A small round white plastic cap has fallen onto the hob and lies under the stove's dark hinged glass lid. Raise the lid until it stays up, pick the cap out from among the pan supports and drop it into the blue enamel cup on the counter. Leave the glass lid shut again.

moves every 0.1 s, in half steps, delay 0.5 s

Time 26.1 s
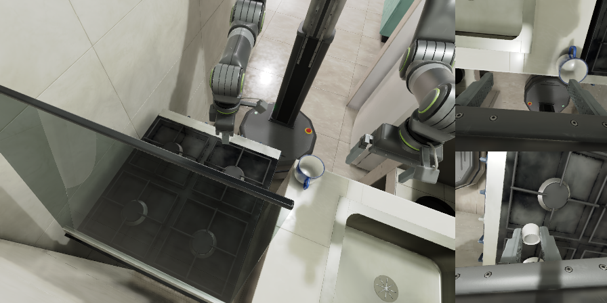C560 R513651347509599493487494401025e521604423 L591626313500600500407500537110e624597374

R607484472494514472500
R604498477495514474500
R591512482496512476500
R572518487498510482500
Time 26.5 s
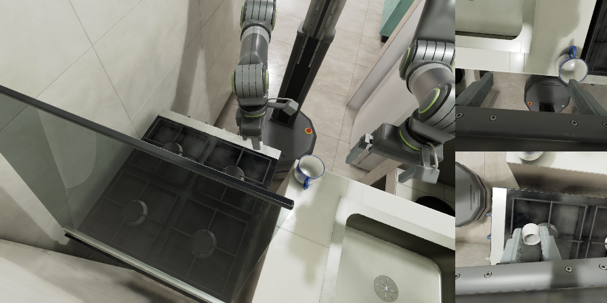C560 R532644339525596490478495403025e527599418 L591627313500600500407500537110e624597374

R547516494498508488500
R527510499498504494500
R511506502499502496500
hold
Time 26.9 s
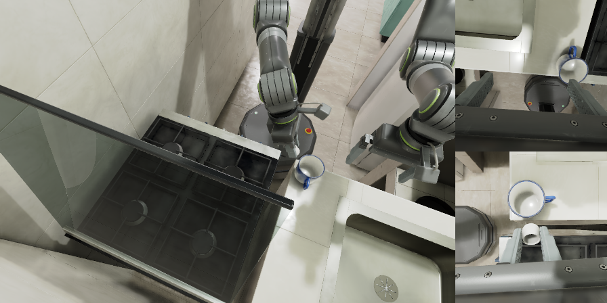C560 R558643332545588483466499406025e536597416 L591626313500600500407500537110e624597374

hold
hold
hold
hold
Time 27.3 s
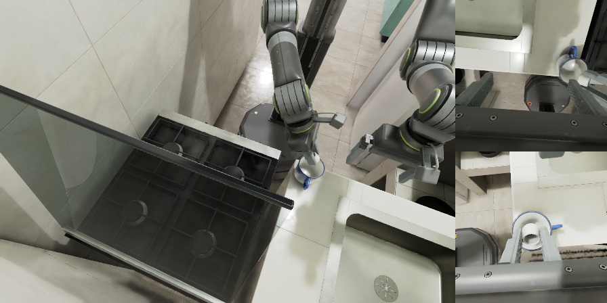C560 R566646330549585480462500407025e538597415 L591627313500600500407500537110e624597374

R498498505
R496498506
R496498508
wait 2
R501508504
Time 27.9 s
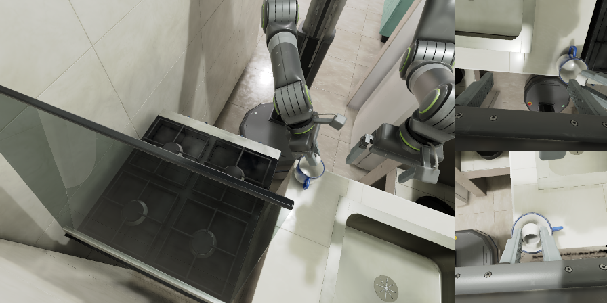C560 R566647330549585480462500407025e538597415 L591627313500600500407500537110e624597374

R503520503
R505526502
R505528502
R505524502
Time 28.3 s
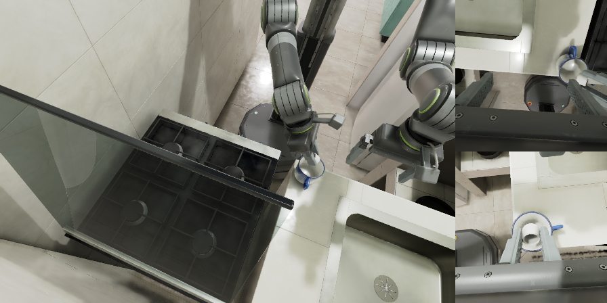C560 R565647331549585480462500407025e538597416 L591627313500600500407500537110e624597374

R501516504498500501510
R500506506
hold
hold
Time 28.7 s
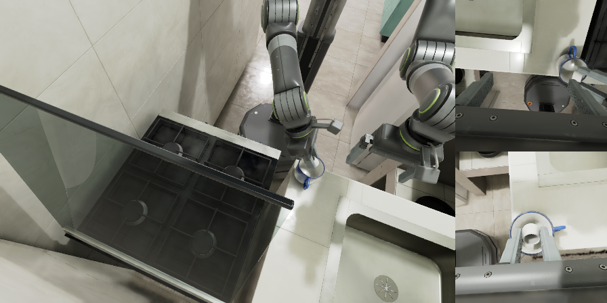C560 R567653330550585480462500407025e538595414 L591627313500600500407500537110e624597374

hold
hold
hold
hold
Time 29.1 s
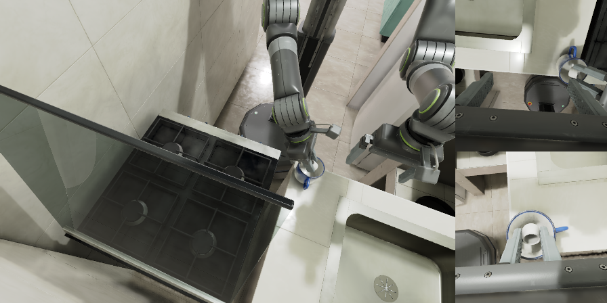C560 R567655330549585479462499407035e538595414 L591626313500600500407500537110e624597374

R496482506
R490464508
R483446511
R476436509499500503504
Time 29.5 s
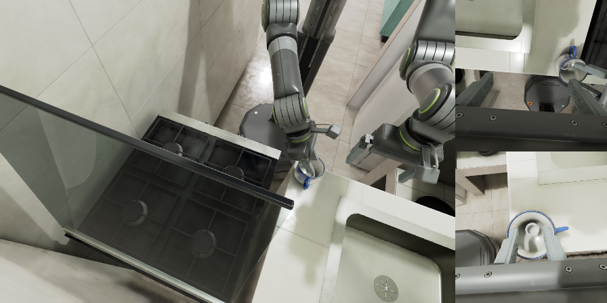C560 R567655330549585479462500407035e538595414 L591627313500600500407500537110e624597374

R456430495491502510500
R436428481483504517508
R424426479480504520500 L499498503
R420426478480506520509
